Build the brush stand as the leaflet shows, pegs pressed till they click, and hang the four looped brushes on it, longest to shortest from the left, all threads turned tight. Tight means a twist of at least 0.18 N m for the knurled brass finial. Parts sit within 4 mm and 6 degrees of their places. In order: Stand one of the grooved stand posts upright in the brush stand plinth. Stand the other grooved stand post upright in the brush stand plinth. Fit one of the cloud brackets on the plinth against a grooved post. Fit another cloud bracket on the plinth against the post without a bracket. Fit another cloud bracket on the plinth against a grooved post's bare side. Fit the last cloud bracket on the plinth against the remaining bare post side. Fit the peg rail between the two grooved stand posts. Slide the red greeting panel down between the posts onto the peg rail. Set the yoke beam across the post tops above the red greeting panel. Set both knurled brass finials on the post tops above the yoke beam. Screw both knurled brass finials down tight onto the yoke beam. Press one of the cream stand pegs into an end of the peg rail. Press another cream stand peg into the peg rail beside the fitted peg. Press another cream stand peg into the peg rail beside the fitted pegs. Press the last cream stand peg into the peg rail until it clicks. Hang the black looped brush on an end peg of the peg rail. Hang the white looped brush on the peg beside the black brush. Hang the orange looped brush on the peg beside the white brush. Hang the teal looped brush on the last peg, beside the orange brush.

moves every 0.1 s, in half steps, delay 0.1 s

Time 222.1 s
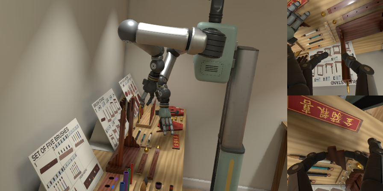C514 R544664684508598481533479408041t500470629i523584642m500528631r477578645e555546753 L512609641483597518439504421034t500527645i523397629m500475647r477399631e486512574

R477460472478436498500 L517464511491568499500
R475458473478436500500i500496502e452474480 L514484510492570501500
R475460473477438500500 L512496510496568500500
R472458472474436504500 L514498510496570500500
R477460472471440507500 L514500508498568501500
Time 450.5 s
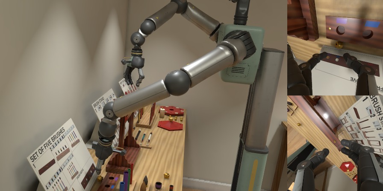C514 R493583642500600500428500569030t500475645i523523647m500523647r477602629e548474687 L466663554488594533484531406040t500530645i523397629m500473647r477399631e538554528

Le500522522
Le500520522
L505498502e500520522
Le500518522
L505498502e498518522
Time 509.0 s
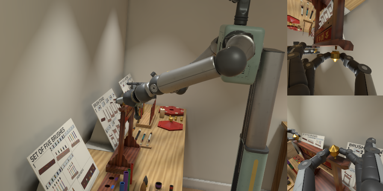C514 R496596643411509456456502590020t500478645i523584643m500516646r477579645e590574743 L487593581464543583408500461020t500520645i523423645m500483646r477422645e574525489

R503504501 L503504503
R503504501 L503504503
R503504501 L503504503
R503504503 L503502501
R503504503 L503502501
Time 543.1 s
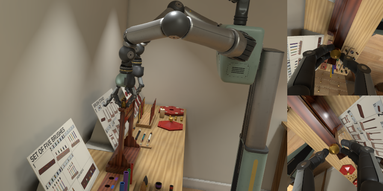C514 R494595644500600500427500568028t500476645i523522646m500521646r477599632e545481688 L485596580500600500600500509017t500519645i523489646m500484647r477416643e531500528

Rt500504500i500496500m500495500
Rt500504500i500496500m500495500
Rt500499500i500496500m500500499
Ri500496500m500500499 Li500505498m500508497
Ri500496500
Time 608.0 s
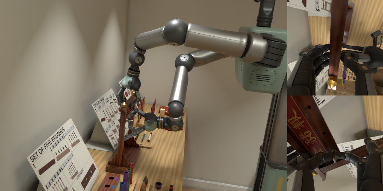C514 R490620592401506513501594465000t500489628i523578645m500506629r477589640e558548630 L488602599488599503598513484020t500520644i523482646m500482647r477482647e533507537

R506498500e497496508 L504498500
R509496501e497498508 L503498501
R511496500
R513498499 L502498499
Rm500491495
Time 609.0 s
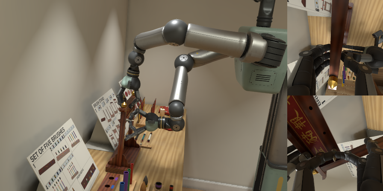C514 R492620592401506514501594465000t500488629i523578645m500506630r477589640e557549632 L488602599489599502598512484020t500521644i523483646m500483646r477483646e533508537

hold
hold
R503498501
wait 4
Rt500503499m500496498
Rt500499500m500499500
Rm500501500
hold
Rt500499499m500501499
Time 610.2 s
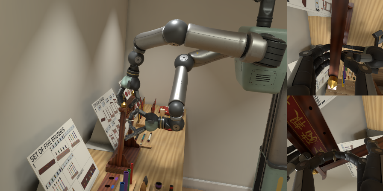C514 R491620592401506513501594465003t500487630i523578645m500508631r477589640e557549632 L488602599488599502598512484020t500520644i523483646m500483646r477483646e533508538

Rt500498499m500501499
Rt500494500i500503499m500506500r500502499
Rt500491500i500513493m500511500r500506495
Rt500493500i500517491m500509500r500505496
Rt500497500i500518488r500510492
Ri500512491m500502500
Ri500505496r500509493
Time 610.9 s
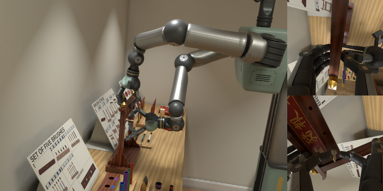C514 R491620592401506513501594465020t500480629i523594636m500517630r477591639e557549632 L488602599488599502598512484020t500520644i523483646m500483646r477483646e533508538

R518498497i500506495
R540498493t500502500i500507494r500507493
R562498506496500491500t500501500m500499500
R579496528492500478500t500503499i500501499m500496499r500504496
R582492559488500462500t500502500i500501499m500499500r500505496
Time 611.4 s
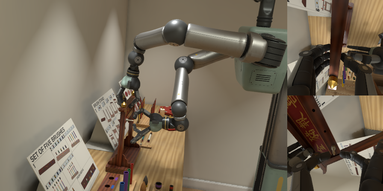C514 R499620592401510513504593465020t500481629i523601630m500518630r477598633e558553638 L488602599488599503598512484020t500520644i523483646m500483646r477483646e533508538

R575490585483500449500t500501499m500498499e514488661
R568492600480500441500t500503498i500499500m500496498r500503498e524464671
R562496601479500438500t500500499i500502498m500499500r500503497e535448660
R547514602480500435500t500502499i500501499m500497499r500501499e543422646
R526532603482502436500t500500501i500504496m500502501r500502498e542408627
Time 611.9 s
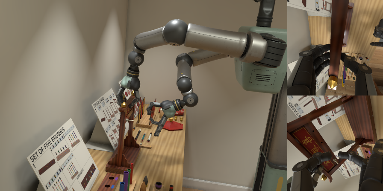C514 R517620614417556509545575451013t500483628i523598633m500514629r477601631e565551680 L488602599488599502598512484020t500520644i523483646m500483646r477483646e533508537

R499548594484502442500m500502501e542430595
R478562588486502446500e538464561
R463572589487504447500m500501501e524484534
R460572588488504451500
R462572585489504453500i500504496
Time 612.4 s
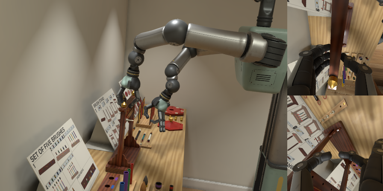C514 R517636640457590501573535442015t500483628i523598633m500515630r477602629e575537702 L488602599488599502598512484020t500520644i523483646m500483646r477483646e533508537

R465572577490502457500
R473570559491502465500
R484568536494502479500i500506494
R496562517498502490500
R500550506
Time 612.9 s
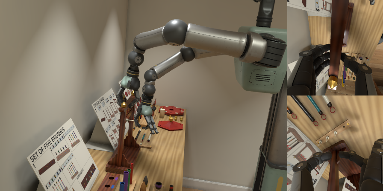C514 R508656658490599493579503438015t500483629i523598633m500516630r477602629e570543695 L487602599488599502598512484020t500520644i523483646m500483646r477483646e533507537

R503532501i500504496
hold
hold
hold
hold
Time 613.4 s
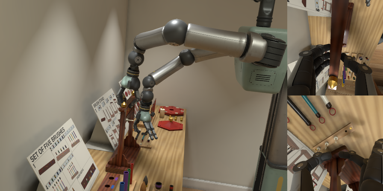C514 R508664659492599494578502438015t500483629i523598633m500516630r477602629e569548691 L488602599488599502598512484020t500520644i523483646m500483646r477483646e533508537

Ri500504496
R499498498
hold
hold
Ri500504496
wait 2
R510508503
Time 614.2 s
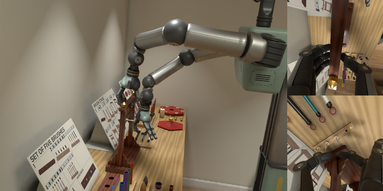C514 R508664659492599494578503438015t500483629i523598633m500516630r477602629e569548690 L488602599488599502598512484020t500520644i523483646m500483646r477483646e533508537

R515520507i500504496
R515528507
R512532504
R507534502
R504534499i500504496
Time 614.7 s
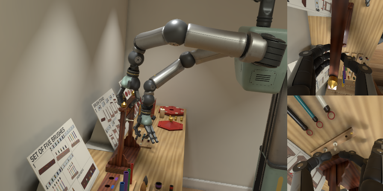C514 R510670660492599494578503438015t500483629i523598633m500516630r477602629e570551690 L488602599488599502598512484020t500520644i523483646m500483646r477483646e533508537

R502534499
R502532499
R504520499 Li500515494r500515495
Ri500504496
hold
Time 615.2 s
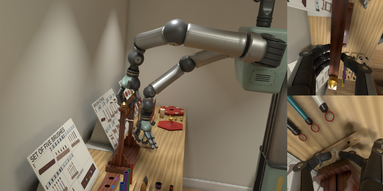C514 R510678660492599494578503438015t500483629i523597634m500516630r477602629e570556685 L488602599488599502598512484020t500520644i523483646m500483646r477483647e533508537

Rt500501500i500505495m500499500
Rt500505500m500495500
hold
Rm500495500
Rt500504500m500495500
Rm500495500
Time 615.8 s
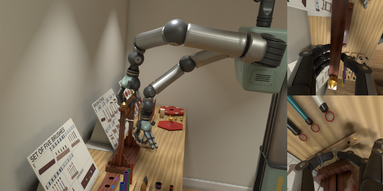C514 R511678660492599494578503438006t500487629i523598633m500511630r477602629e570556685 L488602599488599502598512484020t500520644i523483646m500483646r477483647e533508537

Rt500503500m500495500
Rt500500499m500498499
Rt500502498i500503497m500496497r500497503
Rt500504496i500499500m500493494r500494505
Ri500496503m500492495
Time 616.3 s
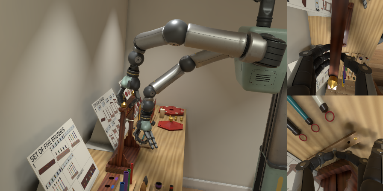C514 R511678660492599494578503438002t500489629i523597634m500508630r477602630e570556685 L488602599488599502598512484020t500520644i523483646m500483646r477483647e533508537

Rt500505497i500495503m500492495r500494505
Rt500505498i500497502m500492496r500494505
Ri500499501r500493505
Ri500501499r500493505
Ri500501499
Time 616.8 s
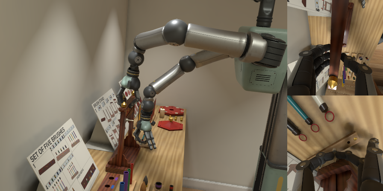C514 R511678660492599494578503438000t500490628i523588641m500507630r477592638e570556685 L488602599488599502598512484020t500520644i523483646m500483646r477483647e533508537

R502492499r500495503
R502482499
R502464499
R504448499r500497502
R511432485501500502500e499458530
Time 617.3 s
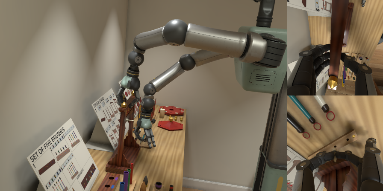C514 R510673660491599494578503438000t500490628i523584643m500507630r477586642e570554687 L488602599488599502598512484020t500520644i523483646m500483646r477483647e533508537

R520426469502500506500e505462535
R516428447507498523500e520476542
R507434429513494546500r500501499
R502434420514494559500
R499434417513494563500
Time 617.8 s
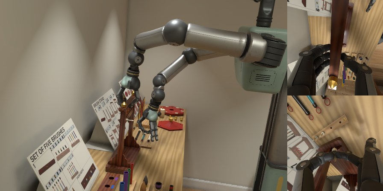C514 R512654647468595500576526441000t500490628i523584643m500507630r477584643e574546699 L488602599488599502598512484020t500520644i523483646m500483646r477483647e533508537

R497438420515494563500r500498501e494506489
R497438418515494563500e471496468
R496442422514494559500e440472437
R500450432512496555500
R498454439513496553500
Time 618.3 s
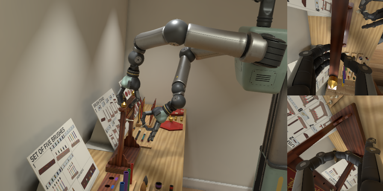C514 R511637627423563507552569450000t500490628i523584643m500507630r477583643e570544694 L488602599488599502598512484020t500520644i523483646m500483646r477483647e533508538

R498460449513496544500e420448346
R496462456510496539500e453470370
R495464459509498535500e477502406
R496462455510498539500e492528422
R494452438513496551500e501546412
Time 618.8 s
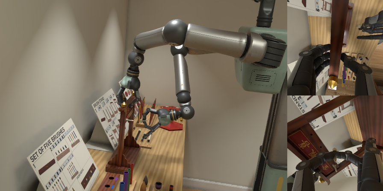C514 R509626614404528508522589460000t500490628i523584643m500507630r477583643e553534660 L488602599488599502598512484020t500520644i523483646m500483646r477483647e533508538

R486454435513496553500e506554414
R472480461508498533500e509540445
R470502488503500514500e506526472
R482506503 L503498501
hold
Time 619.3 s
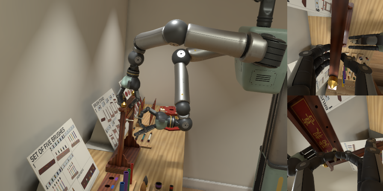C514 R503619603400497506495594466000t500490628i523584643m500507630r477583643e554543643 L487602599488599502598512484020t500520644i523483646m500483646r477483647e533508538

hold
hold
R502498499501500502500
hold
R499498503500498500500
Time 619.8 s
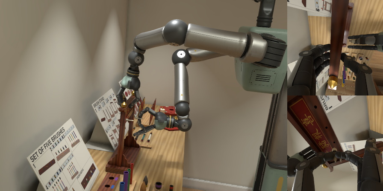C514 R503619603400496506495594467000t500490628i523584643m500507630r477583643e554544643 L488602599488599502598512484020t500520644i523483646m500483646r477483647e533508538

R493498503499498498500 Lt500476490r500515494
R484498504499498496500
R479498506498496494500
R481498505e500492494
R485496506500498496500e500498494
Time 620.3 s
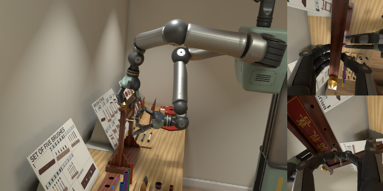C514 R498619604400499503498594466000t500490628i523584643m500507630r477583643e554541642 L488602599488599502598512484020t500521644i523483646m500483646r477483647e533508538

Re500500496
R499496503
hold
hold
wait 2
R504500500
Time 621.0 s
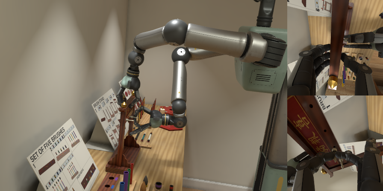C514 R497619604400501502500594466000t500490628i523584643m500507630r477583643e554541642 L488602599488599502598512484020t500521644i523483646m500483646r477483647e533507538

hold
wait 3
R500498500
R496500500
R492498501
R493498503
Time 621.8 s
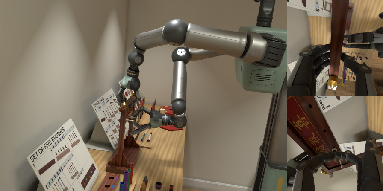C514 R496620604400501502500594466000t500490628i523584643m500507630r477583643e554541641 L488602599488599502598512484020t500521644i523483646m500483646r477483647e533507538

R493498503e502504489
R493498503e503508486
R492498501 L506498500
R490498502
R489498504e505506479 L508498499
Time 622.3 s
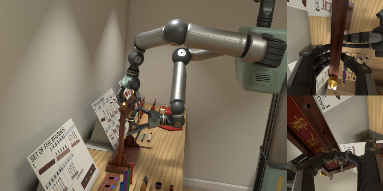C514 R494619605400501502500594466000t500490628i523584643m500507630r477583643e554542639 L487602599488599502598512484020t500521644i523483646m500483646r477483647e533508538

R489498504e507510474 L510498498
R489496504500502500500e504502481
R488494502e501492491 L510498498
hold
R497496503
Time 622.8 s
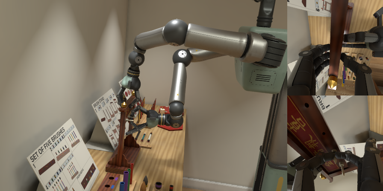C514 R492619605400501502500594466000t500489627i523584643m500507629r477583643e555543637 L488602599488599503598512484020t500520644i523482646m500482647r477482647e533508537

R501496502
R503498501 L506498498
R504498500 L502498499
R508498499
R510498498 L502498499
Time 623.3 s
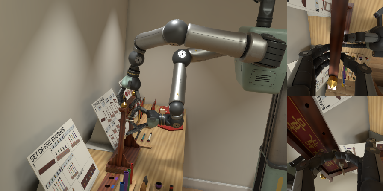C514 R493619605400501503500594466000t500489628i523584643m500507629r477583643e555543638 L488602599488599502598512484020t500520644i523482646m500482647r477482647e533508537

R510498498
Rt500504498m500493497r500499500
Rm500492496
Rt500505497r500498501
Rt500506497m500491495r500497501
Rt500504498i500503498m500495497r500498501 Lt500485495i500509497m500510497r500509497
Rt500501500i500501500m500499500r500501500 Lt500497499i500502499m500502499r500502499
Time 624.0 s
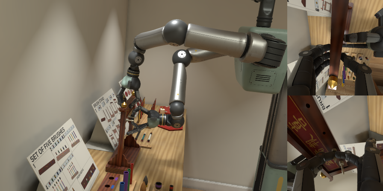C514 R493619605400501503500594466000t500489629i523584643m500507630r477580644e555544639 L488602599489599502598512484020t500520645i523483646m500483646r477483647e533508537

Rt500499500m500501500r500502499 Lt500501500i500499500m500499500r500499500
hold
Rt500499499m500501499 Lt500500499i500499500m500499500r500499500
Rt500498499i500499501m500501499 Lt500501500i500499500m500499500r500499500
Rt500495499i500503498m500505499r500504498 Lt500503500i500496500m500496500r500496500
Rt500491501i500510493m500509500r500512493 Lt500507500i500493500m500492500r500492500
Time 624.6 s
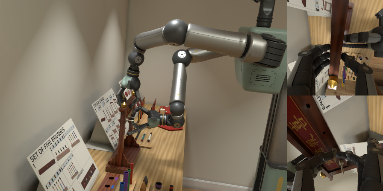C514 R494619605400501503500594466004t500487629i523585643m500509630r477581644e555544639 L488601599488599502598512484025t500523645i523481646m500481647r477481647e533508537

R503498501t500493500i500511492r500514492
Rt500496500i500510493r500513491 Lt500504500m500495500
Ri500513490r500511492
Rr500505496 Li500499500
R511498500 L503494501
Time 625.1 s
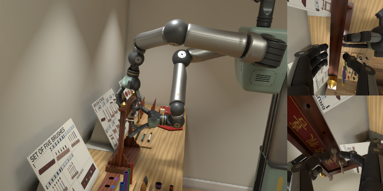C514 R494620605400501503500594466020t500480629i523592638m500518631r477596635e555544639 L488602599488599502598512484038t500529645i523474647m500473647r477473647e533508537

R530498495i500504497r500504496 L502480499
R552494502498500494500t500501500i500504497r500504497 L503464503
R575484523492500479500t500503499i500502498m500497498r500502498 L506450511
R582472548486498463500t500501500i500502498m500499500r500503497 L509442531
R580460570481498445500m500499500 L515440563e515466563
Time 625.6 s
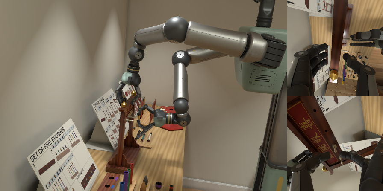C514 R504619606400509503507593464019t500481629i523601631m500517630r477601631e555546650 L488595599488599503598512484038t500529645i523473647m500473647r477473647e534504537

R570462572480498441500t500502499i500501499m500496499r500499501 L518452575e522462580
R549476556486500456500t500504498i500498502m500493497r500494505 L513478562e518482566
R529492536493502471500t500501501i500503497m500499501r500501499 L510500537
R516498526495502476500t500500501m500502502r500502498e490374446 L506510521
R515500529497504475500e514400514 L505510519
